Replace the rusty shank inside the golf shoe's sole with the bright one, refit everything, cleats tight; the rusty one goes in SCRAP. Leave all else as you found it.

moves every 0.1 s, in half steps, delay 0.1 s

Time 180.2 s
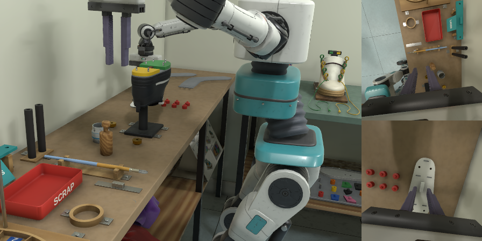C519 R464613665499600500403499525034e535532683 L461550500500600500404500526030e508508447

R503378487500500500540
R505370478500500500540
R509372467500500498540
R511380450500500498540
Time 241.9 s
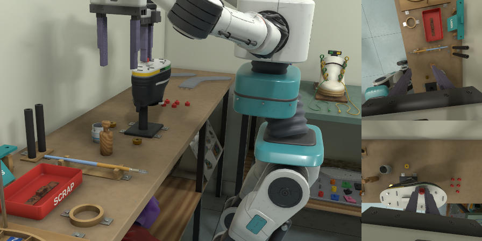C519 R470565598499600500549501587020e521495654 L462552499500600500404500527070e507513446

R502502502500620498500
R502502502502620500500
R500502502502620500500e510468481
R500502502500612500510
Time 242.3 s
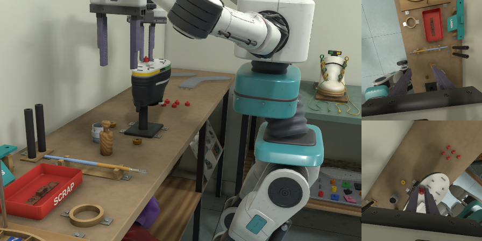C519 R470565598500600500599501516020e523491652 L462552499500600500404500527070e507513446

R500502502500570500500
hold
R500500500
R500498498500492500500
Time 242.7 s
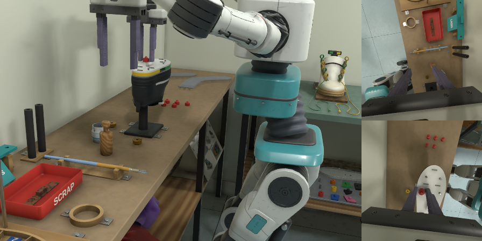C519 R470566599500600500596500473030e525487650 L462552499500600500404500527070e507512446

R500498498500450500500
R500500500500406500500
R500500500500384500500
R500500500500380500500
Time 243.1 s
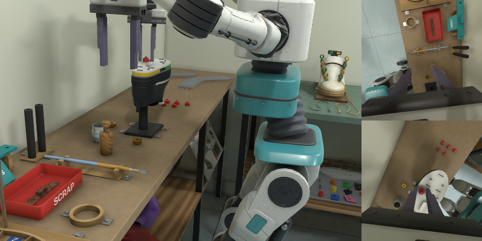C519 R470565598500600500598500520030e523489651 L462552499500600500404500527070e507512446

R500500500500380500500
R500500500500382500500
R500500500500382500500e493518506
R500500500500380500500
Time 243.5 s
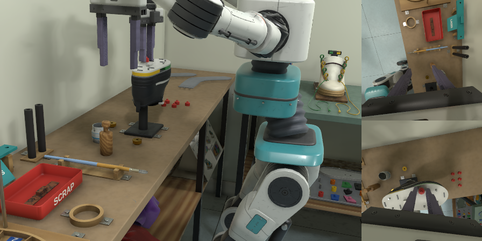C519 R470565599500600500545500589030e521495654 L462552499500600500404500527070e507512446

R500500500500380500500
R500500500500380500500
R498500500500382500500
R500500500500382500500
